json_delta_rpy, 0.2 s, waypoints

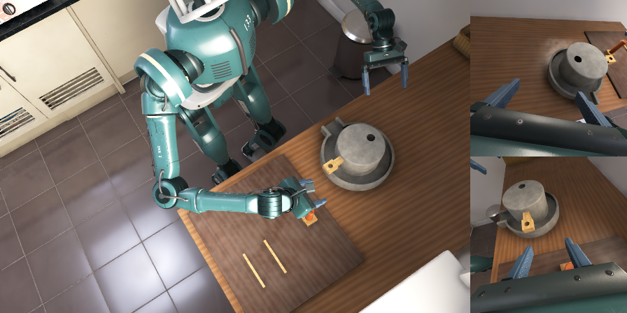R 538 -104 150, 20 71 -67, 97 -26 1, 62. L 475 310 176, 58 -41 -70, -57 -82 0, 110. Base. Camera 712 -449 1274, -35 21 -91, 70 70 -11

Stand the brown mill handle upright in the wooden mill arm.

{"right": {"position": {"x": 13.9, "y": -40.6, "z": -10.2}, "rotation": {"roll": -1.5, "pitch": 0.6, "yaw": -1.5}}, "left": {"position": {"x": 0.1, "y": 0.1, "z": 0.2}}, "base": {"forward": 0.0, "left": -0.1, "turn_left": 0.0}}
